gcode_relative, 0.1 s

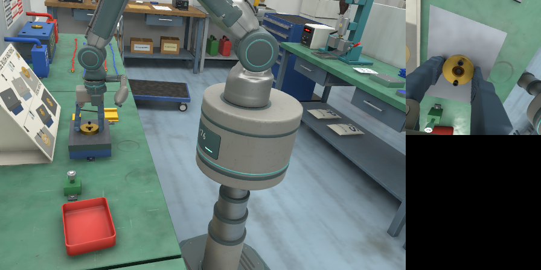R 480 -196 75, -4 1 -100, -98 17 4, 59. Camera 677 834 620, -45 -76 -47, -88 45 12

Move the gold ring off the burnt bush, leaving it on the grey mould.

G91 G1 X0.0 Y0.1 Z1.5 A0.0 B0.0 C0.0 S49.5
